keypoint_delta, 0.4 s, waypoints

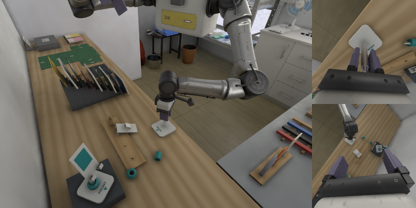R -135 107 628, 46 73 -50, -24 -44 -87, 94. L 47 527 546, -1 100 -1, -37 -1 -93, 25. Camera 609, 0 65 76, 100 -1 0

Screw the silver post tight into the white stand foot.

R500500500 L500500500508500516492500482
